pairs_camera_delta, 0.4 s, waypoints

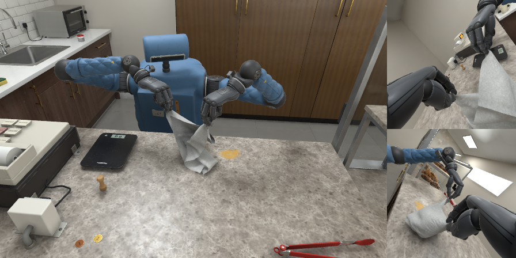R -104 -82 956, 29 91 31, 70 2 -72, 0, tips 17 44 122, 24 57 124, 6 53 123, -14 43 57. L 54 -29 870, -23 88 41, 83 -5 56, 0, tips 16 -46 121, 24 -56 124, 6 -52 123, -14 -43 57. Camera 1552, 0 -83 -56

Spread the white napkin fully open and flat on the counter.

R: position x=-33 y=-51 z=-28 rotation rx=-2.5 ry=+1.7 rz=-2.3 thumb thumb_x=+3 thumb_y=+21 thumb_z=-10 index index_x=-1 index_y=-13 index_z=-5 middle middle_x=+0 middle_y=-11 middle_z=-6 ring ring_x=+0 ring_y=-1 ring_z=+0 | L: position x=+30 y=-66 z=-5 rotation rx=-4.9 ry=-15.2 rz=-4.4 thumb thumb_x=+4 thumb_y=-19 thumb_z=-9 index index_x=-1 index_y=+12 index_z=-5 middle middle_x=+0 middle_y=+9 middle_z=-5 ring ring_x=+0 ring_y=+0 ring_z=+0
